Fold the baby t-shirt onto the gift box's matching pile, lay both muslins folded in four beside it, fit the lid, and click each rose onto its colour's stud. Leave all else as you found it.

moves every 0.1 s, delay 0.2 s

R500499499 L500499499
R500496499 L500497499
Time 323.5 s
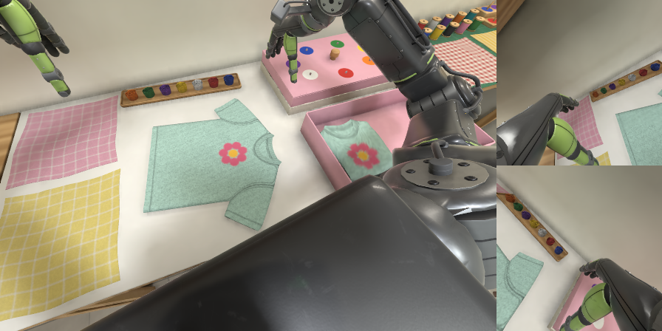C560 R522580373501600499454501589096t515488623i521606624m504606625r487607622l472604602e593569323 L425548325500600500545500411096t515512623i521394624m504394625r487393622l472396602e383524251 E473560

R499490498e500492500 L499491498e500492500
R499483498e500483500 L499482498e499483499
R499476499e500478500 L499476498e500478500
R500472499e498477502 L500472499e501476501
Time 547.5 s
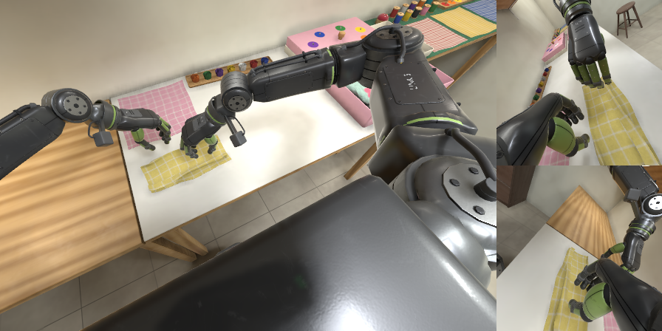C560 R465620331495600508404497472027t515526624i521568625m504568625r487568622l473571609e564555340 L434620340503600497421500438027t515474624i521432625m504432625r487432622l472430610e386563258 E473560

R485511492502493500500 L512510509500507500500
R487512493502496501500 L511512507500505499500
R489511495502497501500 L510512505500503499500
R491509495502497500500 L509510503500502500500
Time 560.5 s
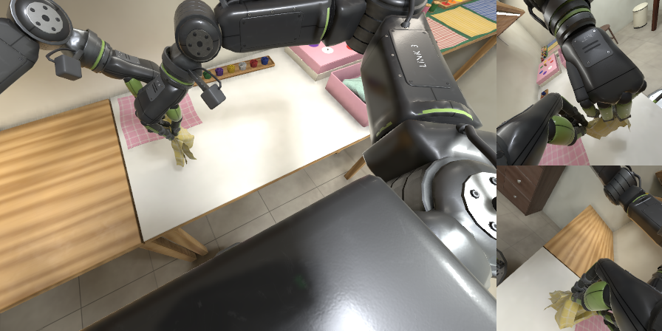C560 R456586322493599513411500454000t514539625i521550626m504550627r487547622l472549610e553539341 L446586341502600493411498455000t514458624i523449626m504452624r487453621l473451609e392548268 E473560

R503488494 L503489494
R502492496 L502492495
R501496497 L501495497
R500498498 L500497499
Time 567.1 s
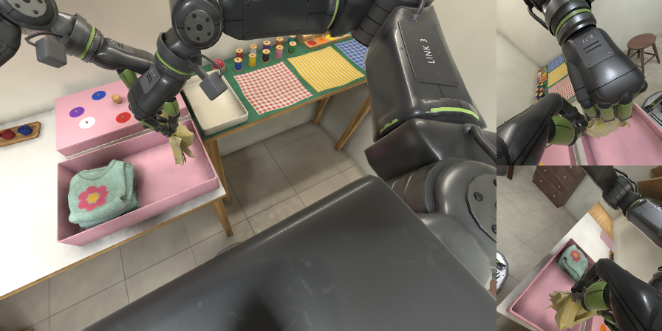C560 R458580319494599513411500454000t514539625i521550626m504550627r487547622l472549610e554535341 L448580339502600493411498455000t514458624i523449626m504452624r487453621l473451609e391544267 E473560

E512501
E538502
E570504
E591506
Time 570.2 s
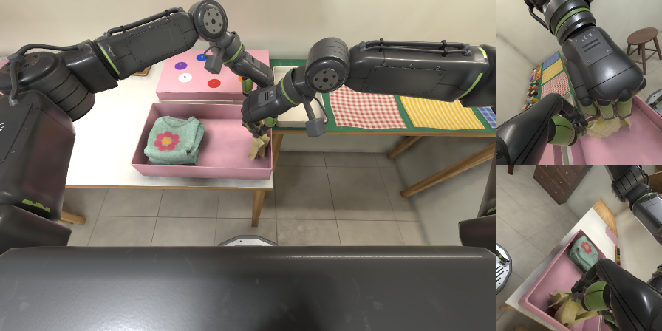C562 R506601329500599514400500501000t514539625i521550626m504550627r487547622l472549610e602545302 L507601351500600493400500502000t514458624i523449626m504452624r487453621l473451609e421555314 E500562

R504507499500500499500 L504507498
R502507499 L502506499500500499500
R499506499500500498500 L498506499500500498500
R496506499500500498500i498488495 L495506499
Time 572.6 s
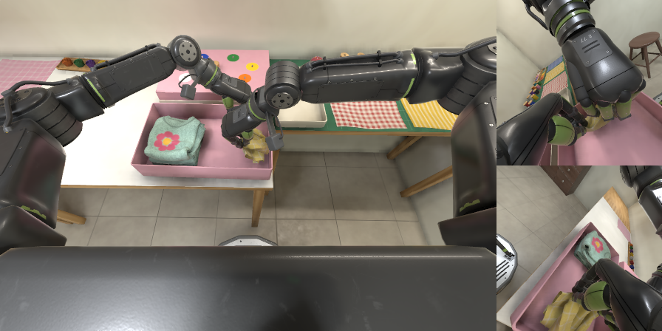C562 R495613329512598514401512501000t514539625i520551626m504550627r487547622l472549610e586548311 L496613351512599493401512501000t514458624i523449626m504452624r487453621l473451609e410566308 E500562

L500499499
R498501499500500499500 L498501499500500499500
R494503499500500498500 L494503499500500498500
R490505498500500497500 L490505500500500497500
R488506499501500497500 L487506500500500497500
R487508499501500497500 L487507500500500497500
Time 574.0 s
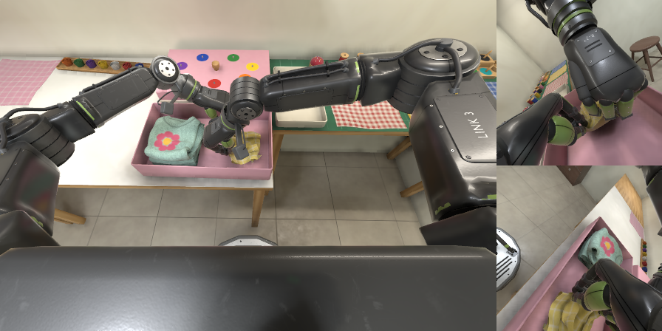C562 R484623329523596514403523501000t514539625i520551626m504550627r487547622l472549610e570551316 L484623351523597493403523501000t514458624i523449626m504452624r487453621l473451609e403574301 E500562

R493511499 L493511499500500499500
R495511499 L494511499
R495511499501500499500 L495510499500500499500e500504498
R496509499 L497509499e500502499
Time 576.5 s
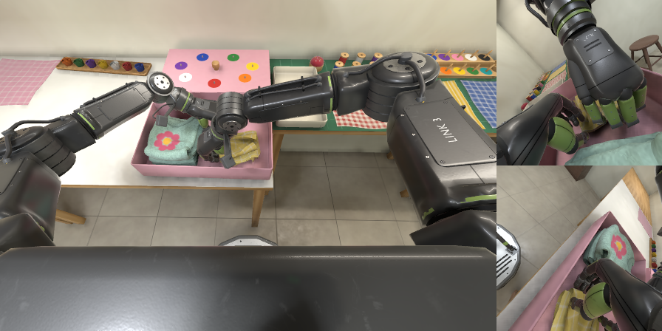C562 R479632329526595514404526501021t515529624i521565625m504565625r487565622l472567610e561557317 L479632351526596493403526501021t515472624i521435625m504437625r488438621l472433610e401578297 E500562

hold
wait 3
R501498499 L500497499
R500496499 L500495499
R499493500499500501500 L500493500
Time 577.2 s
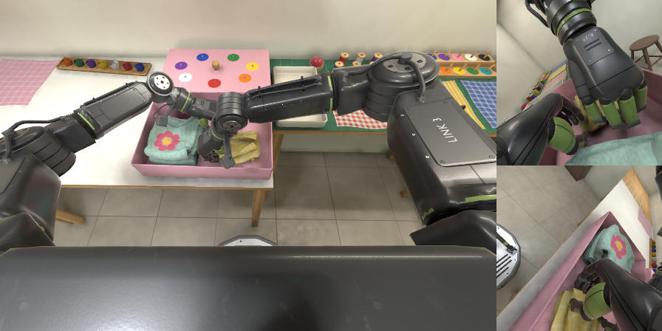C562 R479632329526595514404526501022t515528624i521565625m504565625r487566622l472567610e561557317 L479632351526596493403526501022t515472624i521434626m504435625r487434622l472433609e401578297 E500562

R499490499 L500491500500500501500
R500488500500500501500 L499488500
R500487499500500502500 L499487499499500501500
R500485499500500502500 L500484500500500502500
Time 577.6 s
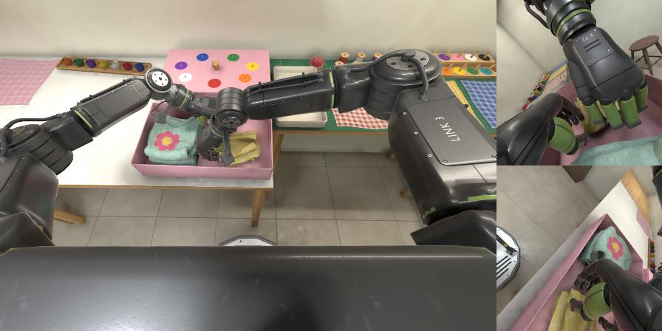C562 R478629329525596513403525501022t515528624i521565625m504565625r487566622l472567610e561556317 L478629352525597493403525501022t515472624i521434626m504435625r487434622l472433609e401577298 E500562

R499483499500500503500e505491500 L501482500500500503500
R500479499500500504500e507490500 L501479499500500504500
R501477500500501504500e508489500 L501477499500500504500
R501476499500500504500 L501475499500500505500e498484505
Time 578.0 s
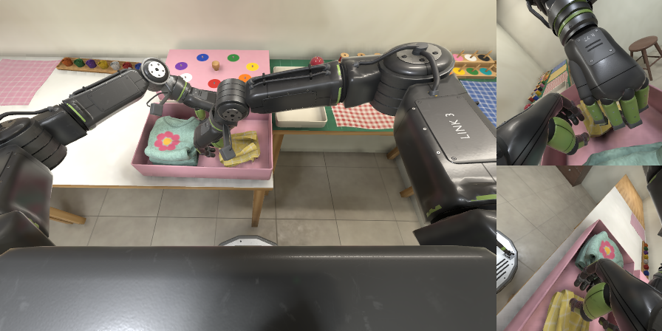C562 R477623329522597514402522501022t515528624i521565625m504565625r487566622l472567610e563554317 L478623352522597492403522501022t515472624i521434626m504435625r487434622l472433609e400574298 E500562

R500474499500500505500 L500474499500500505500
R501478499500500504500 L500478500500500504500
R502486499500500502500 L501487498
R501492499500500501500 L502492499500500501500
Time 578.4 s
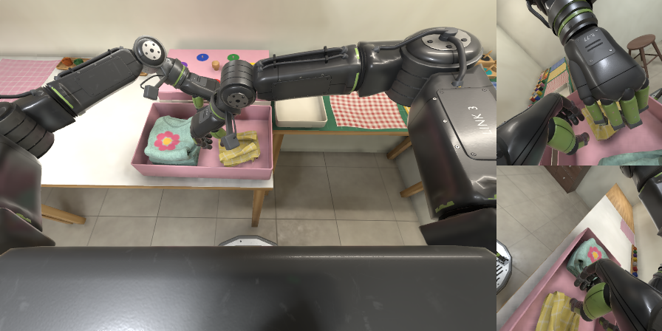C562 R477612329515598514401515501022t515528624i521565625m504565625r487566622l472567610e567548317 L477612352515599493401516501022t515472624i521434626m504435625r487434622l472433609e399567300 E500562

L501496499
hold
hold
R501499499
hold
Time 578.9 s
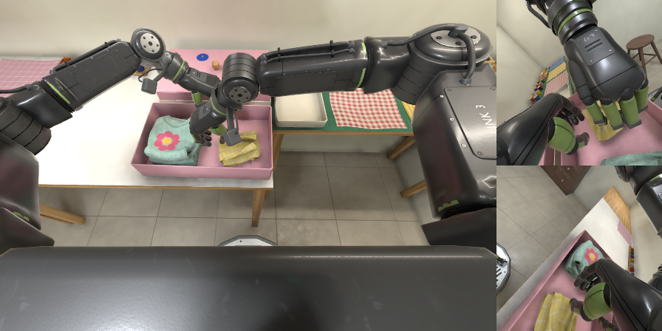C562 R477610329514598513401514501022t515528624i521565625m504565625r487566622l472567610e568547317 L477610352514599493401514501022t515472624i521434626m504435625r487434622l472433609e399565301 E500562

hold
hold
L502499499
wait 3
R502498500500502501500t500502500 L498497500500498501500
R502498501499505502500t501507499i500497500m500499500r500499500 L494496500501496502500
R504497501498508503500t500502500i500499500 L490495500501494502500
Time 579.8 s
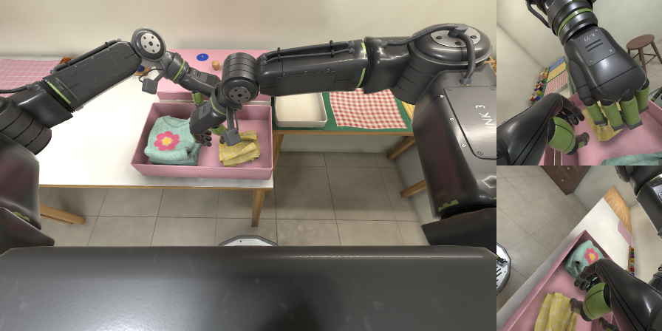C562 R477610329514598513401514501022t515528624i521565625m504565625r487566622l472567610e568547317 L477610352514599492401514501022t515472624i521434626m504435625r487434622l472433609e399565301 E500562

R505497501498510504500t500506498i500496499m500498499r500499500l500499500 L488494500501492503500m500499500l500499500
R506496503498513505500t499498501i500501500m500499500 L484491502501489504500
R507496504497515505500t500497501m500501501r500499500 L482490502501488504500
R508497505497516505500t500501500i500499500m500500501 L480491502501487505500
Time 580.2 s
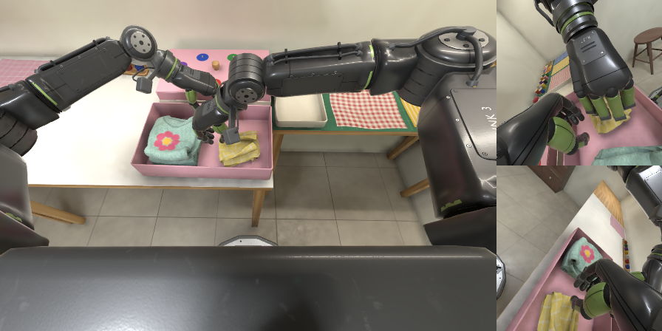C562 R479609330511599509401509514014t515534623i521562625m504564625r487565622l472567610e571547316 L472608353511599495401510490022t515472624i521434626m504434625r487434622l472432609e395563299 E500562

R509498505497516505500t500499500i500501500m500501500r500498500l500499500 L480491502502486505500
R510498506497516506500t500505499i500498500m500498499r500499500 L480491502502486505500e487488489
R512499507497516505500t500498501i500501501m500499500r500499500l500498500 L481491501501487505500t500501500i500499500m500499500r500499500l500499500e489487491
R513501508498517504500t500503500i500498500m500498500e511504496 L481492501501486503500e489488490
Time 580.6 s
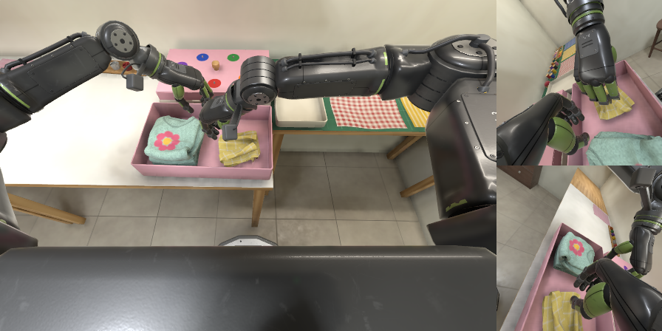C562 R482608332505600503407503537017t515532624i521563625m504564625r487563622l472566610e577549315 L463604354505600499404504471023t515472624i521434626m504434625r487434622l472432609e389559294 E500562

R513503509499518503500t500499500i500499500m500498500r500499500e509503497 L481493501500484501500r500499500e489493488
R513503510500518501500t500504499i500497499m500499500 L481492501500482500500t500501500r500499500
R514506510500518500500t500499500i500501500r500499500l500499500 L482494501500481499500t500501500i500499500m500499500r500499500l500499500
R514506510500518500500t500503500i500498500 L483495501500481499500
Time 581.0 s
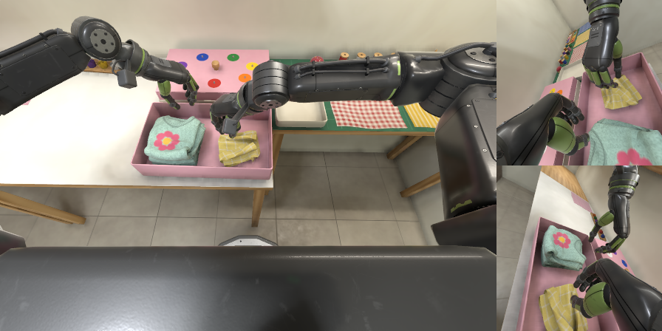C562 R487609336499600500420499560013t515533624i521562625m504562625r487563622l472564610e582551313 L454601355501600500413501450024t515473624i521433626m504433625r487433622l472431609e383554289 E500562

R515507510499519500500t500497501i500502501r500499500 L484495501499481499500t500501500r500499500
R514508510499519500500t500503499i500498499m500498499 L486495500499481499500
R513509510500519500500t500499500i501500500m500501500l500499500 L487495500500481499500t500501500i500499500l500499500
R511510508500517500500t500504499i500497499m500499500 L488496499500482499500
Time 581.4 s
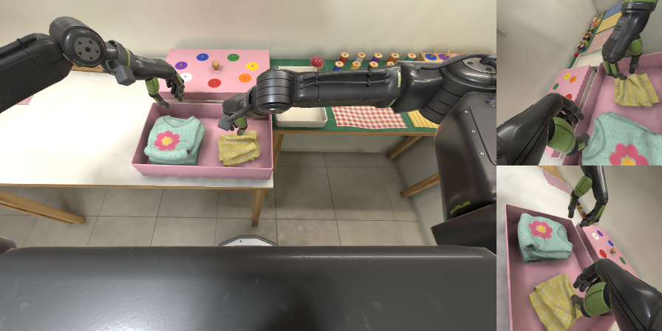C562 R493612341499600499440500580013t515534624i521562625m504562625r487562622l472564610e584554312 L447599356503600499431502427026t515474624i521433626m504432625r487432622l472430609e379552283 E500562

R510510507500514500500t501508498i500495499m500498500e498505500 L490496499500484498500
R508510505500510499500t501514496i499492498m500496499 L491497500499486499500
R507510504500507499500t501512496 L493497499499488499500
R506512502500506500500t499491503i500505502m500501501 L494498499499489499500
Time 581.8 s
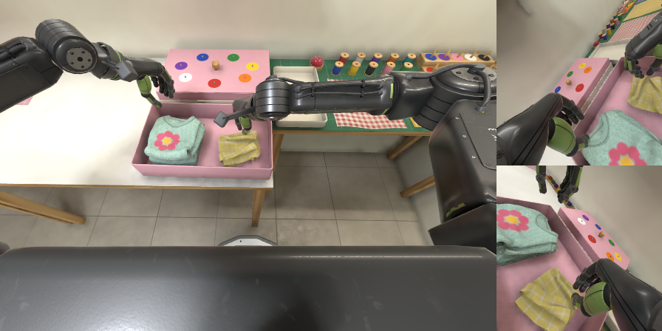C562 R497617345499600499460501592003t516540622i521557624m504560625r487561622l472563610e584558312 L442598357506600500452503412027t515474624i521432626m504432625r487432622l472429609e376551278 E500562

R504511501500505500500 L495497499500490499500
R503511500500505500500 L497497499500490500500
R502511499500505500500i500501500 L497498499499490500500
R501510499500505500500 L498498499499491499500
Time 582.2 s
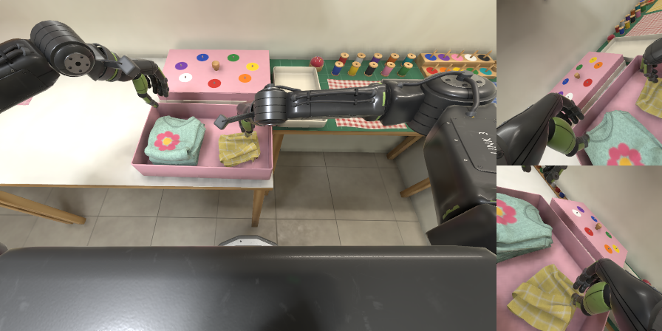C562 R499622346499600499468501595009t515536624i521560626m504560625r487561622l472563610e583561312 L439598357507600500467503406027t515474624i521432626m504432625r487432622l472429609e375551277 E500562

R500507499500504500500t500499500 L499498499500493499500
R500505499 L499498499500494500500
R501503499500501500500 L500498499500496500500
R501501499500501500500
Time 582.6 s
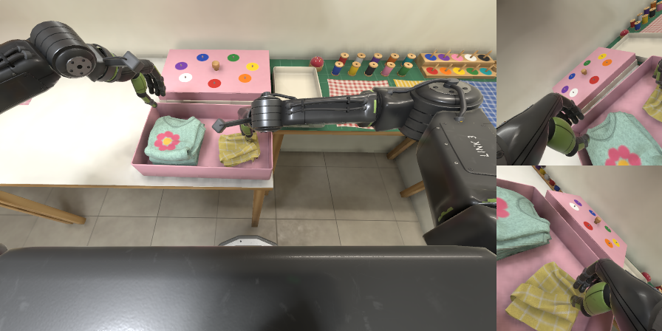C562 R499626346499600498474501597012t515534625i521560625m504560625r487561622l472563610e581564311 L438597357509600500479502402027t515474624i521432626m504432625r487432622l472429609e375551276 E500562

L501499499
hold
R501499499
hold
R501502499
R501505499
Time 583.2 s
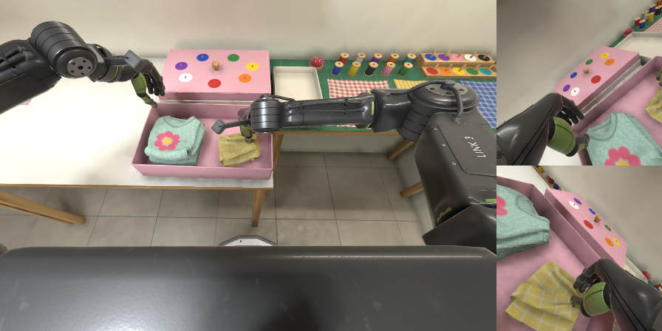C562 R499627346500600498475502597012t515533625i521560625m504560625r487561622l472563610e581565311 L437597357509600500481502402027t515474624i521432626m504432625r487432622l472429609e375551277 E500562

R500506499
R500507499
R501507499
R501507500e497500501
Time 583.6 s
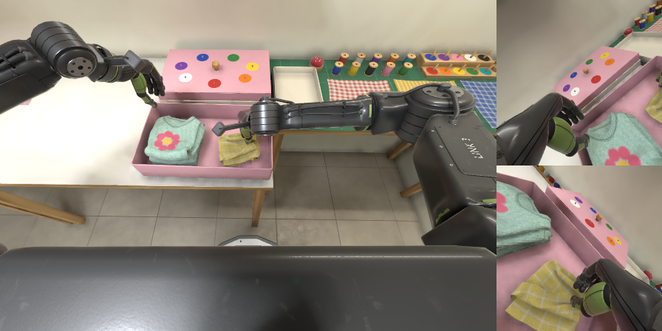C562 R499629346500600498475502597012t515533625i521560625m504560625r487561622l472563610e580566311 L437597357509600500481502402027t515474624i521432626m504432625r487432622l472429609e375551277 E500562

R501506500e497500501
R500505499
hold
hold
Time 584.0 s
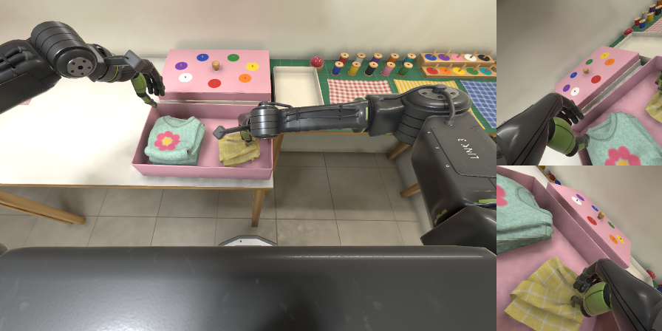C562 R499633347500600498475502597012t515533625i521560625m504560625r487561622l472563610e580567311 L437597357509600500481502402027t515474624i521432626m504432625r487432622l472429609e375551277 E500562

hold
R501500499
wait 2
R501500499
hold
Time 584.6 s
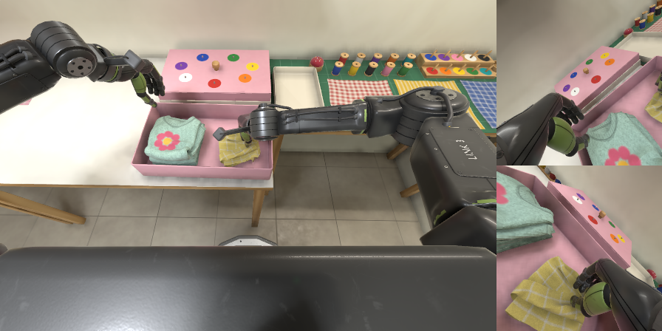C562 R499634346500600498475502597012t515533625i521560625m504560625r487561622l472563610e580568311 L437597357509600500481502402027t515474624i521432626m504432625r487432622l472429609e375551277 E500562

R501501499
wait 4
Rt500498500i500503500m500504500r500502500l500503500
R501499498
Rt500495500i500505500m500507500r500505500l500505500
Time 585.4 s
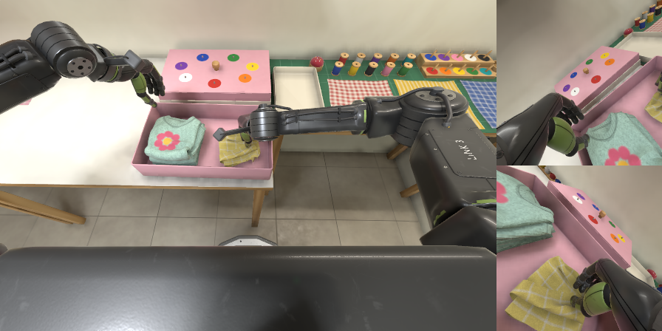C562 R499634347500600498475501597012t515533625i521560625m504560625r487561622l473563610e580568311 L437597357509600500481502402027t515474624i521432626m504432625r487432622l472429609e375551277 E500562

R501499498t500495500i500505500m500506500
R502500498t500494500i500506500m500506500r500505500l500505500
R502499497i500504500m500502500
R501499497t500494500i500505500m500503500r500505500l500505500
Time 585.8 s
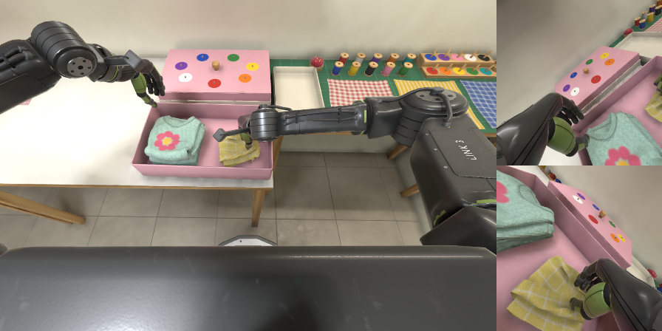C562 R499634346500600498475502597023t515528624i521566625m504568625r487566622l473568610e580568311 L437597357509600500481502402027t515474624i521432626m504432625r487432622l472429609e375551277 E500562

R501499497i500504500
Rt501494500i500505500m500504500r500505500l500505500
R502500498
R501500497t500495500i500505500m500505500r500505500l500505499
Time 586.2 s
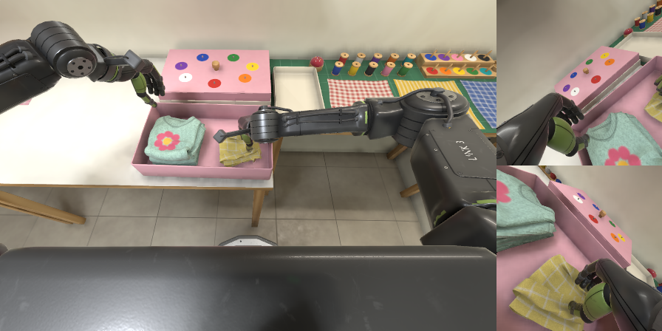C562 R499634345500600498475502597033t515523624i521571625m504571625r487572622l473574610e580568311 L437597357509600500481502402027t515474624i521432626m504432625r487432622l472429609e375551277 E500562

R501500497i500505500
Rt500493500i500507500m500507500r500505500l500505500
R502499498t500493500i500507500
R502499497t500491500i500509501m500508501r500505500l500505500
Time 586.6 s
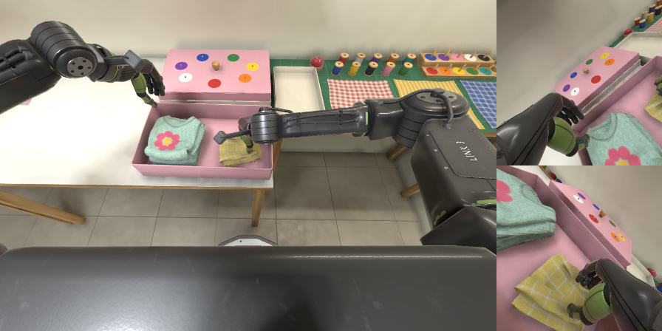C562 R499634344500600498475501597043t515518624i521576625m504576625r487577622l473579609e580569311 L437597357509600500481502402027t515474624i521432626m504432625r487432622l472429609e375551277 E500562

Rt500492500r500504500
R501500498t500491500i500508500m500505500r500506500l500505500
R501500497i501506499
hold
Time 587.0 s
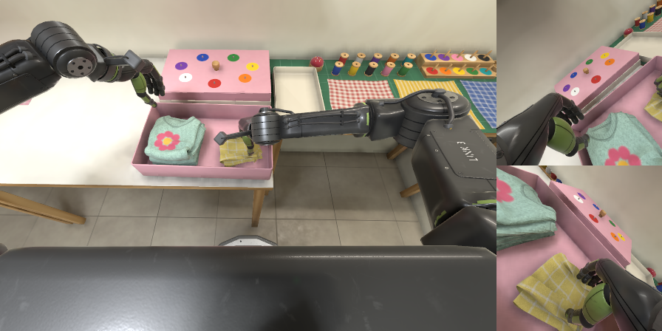C562 R499634344500600498475501597060t515509624i521585626m504584626r487583622l472585609e581569311 L437597357509600500481502402027t515474624i521432626m504432625r487432622l472429609e375551277 E500562

Rt501500500i500501500m500499500r500497500l500497500
Rt501510500i499495501m500497500l500496500
Rt501517499i499491500m500496499
Rt501519498i500490500m500495499
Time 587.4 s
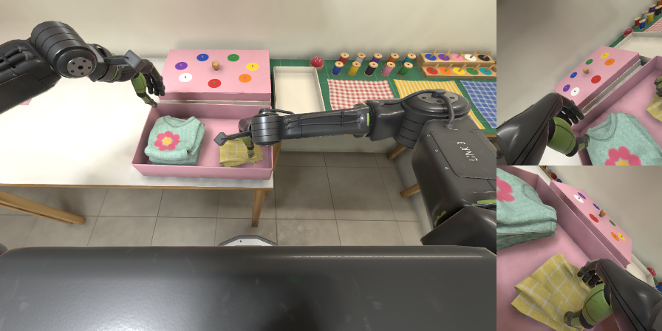C562 R500634343500600498475502597067t515506624i521590625m504586625r487584622l473585609e581569310 L437597357509600500481502402027t515474624i521432626m504432625r487432622l472429609e375551277 E500562

Ri500492500m500494500r500496500l500496500
Ri500494499m500494500r500492500l500493500
Rt499501500m500494500r500491500l500492500
Rt499498501i500498500r500493500l500494500
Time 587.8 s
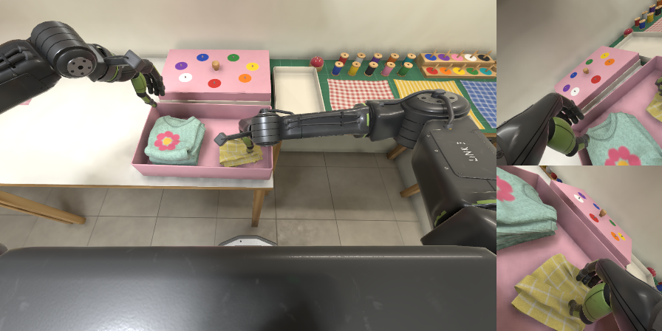C562 R500635343500600498475502597039t516525623i521579626m504579625r487580622l472581609e581569310 L437597357509600500481502402027t515474624i521432626m504432625r487432622l472429609e375551277 E500562

Rm500497500r500495500l500496500
Rt500497501
Rr500498500l500498500
Rm500499501r500498500l500498500
